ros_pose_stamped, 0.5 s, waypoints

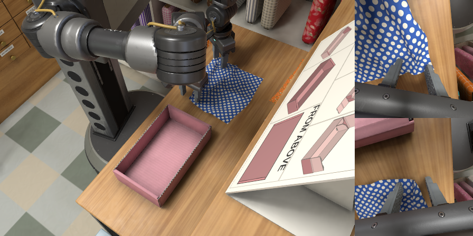R 368 -99 28, 0 0 -100, -98 22 0, 45. L 409 84 26, 1 0 -100, -74 67 0, 45. Base. Camera 647 -710 887, -27 49 -83, 92 38 -8
right_pose: {position: {x: 0.3678, y: -0.0993, z: 0.0282}, orientation: {x: 0.624, y: -0.782, z: -0.001, w: 0.001}}
right_gripper: {position: 0.0450}
left_pose: {position: {x: 0.4088, y: 0.0841, z: 0.0260}, orientation: {x: -0.407, y: 0.913, z: 0.000, w: 0.003}}
left_gripper: {position: 0.0453}
base: {forward: 0.0000, left: 0.0000, turn_left: 0.000}

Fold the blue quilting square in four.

right_pose: {position: {x: 0.3807, y: -0.1015, z: 0.0497}, orientation: {x: 0.626, y: -0.780, z: 0.000, w: 0.001}}
left_pose: {position: {x: 0.4228, y: 0.0844, z: 0.0484}, orientation: {x: -0.455, y: 0.891, z: 0.000, w: 0.003}}
base: {forward: 0.0000, left: 0.0000, turn_left: 0.001}
